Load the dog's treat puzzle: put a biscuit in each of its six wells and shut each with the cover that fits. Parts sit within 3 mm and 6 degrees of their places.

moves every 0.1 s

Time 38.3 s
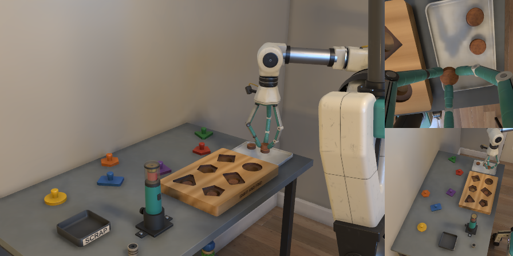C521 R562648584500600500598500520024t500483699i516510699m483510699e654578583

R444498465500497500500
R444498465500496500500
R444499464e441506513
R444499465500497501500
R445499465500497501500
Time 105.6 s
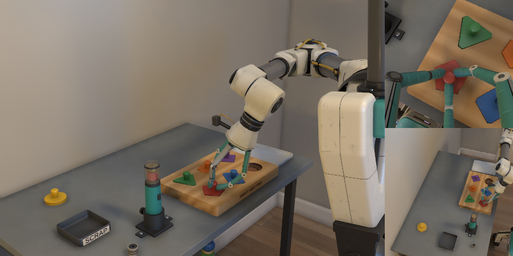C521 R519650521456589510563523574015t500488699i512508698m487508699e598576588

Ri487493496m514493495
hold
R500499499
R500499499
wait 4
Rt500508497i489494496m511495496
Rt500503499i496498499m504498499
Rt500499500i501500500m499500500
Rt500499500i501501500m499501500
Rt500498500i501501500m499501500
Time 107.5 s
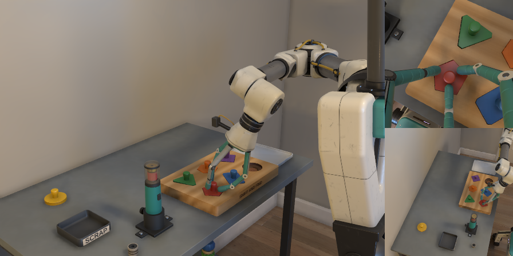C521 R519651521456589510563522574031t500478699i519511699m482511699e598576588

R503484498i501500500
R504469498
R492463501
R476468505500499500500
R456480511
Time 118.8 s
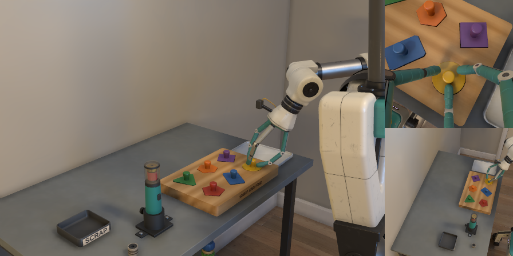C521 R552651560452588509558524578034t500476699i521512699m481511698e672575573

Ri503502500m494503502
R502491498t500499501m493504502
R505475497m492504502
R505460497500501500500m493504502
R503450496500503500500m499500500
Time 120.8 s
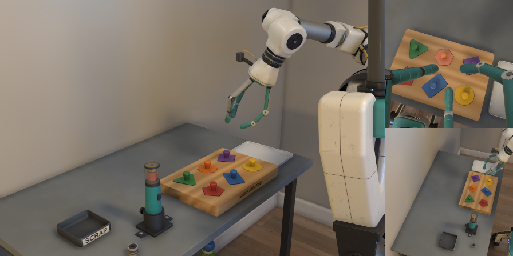C521 R536614553457588518574524563042t500473700i524514699m476514700e641566586

hold
hold
hold
R500499498
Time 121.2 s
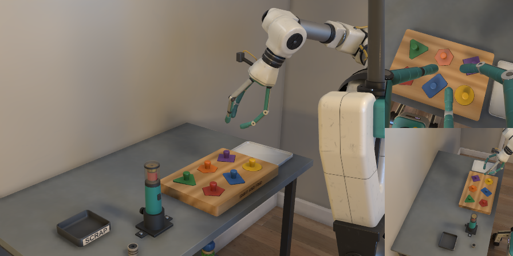C521 R536614553457588518574524563042t500473700i524514699m476514700e641566586

done
